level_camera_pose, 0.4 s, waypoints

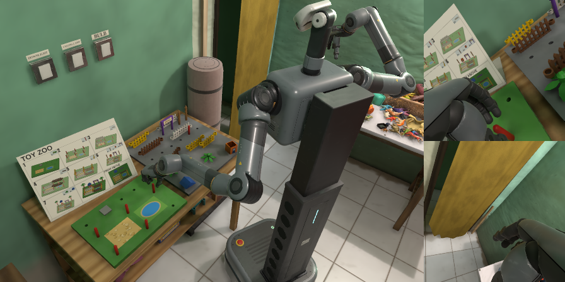R 616 622 1475, 1 100 0, -9 0 100, 96, tips 17 -13 122, 29 106 123, 6 107 125, -18 107 121. L -229 1025 942, -6 100 2, 83 6 -56, 26, tips 17 -26 123, 25 -68 124, 6 -68 125, -13 -40 66. Base. Camera 1107, 2 64 77, 100 -3 0
R654655619501600500491500600096t500500500i500500500m500500500r500500500 L443756486494600502583506444026t500500500i500500500m500500500r500500500 B500500500

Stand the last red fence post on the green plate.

L447748500495600502570505429025m500499500
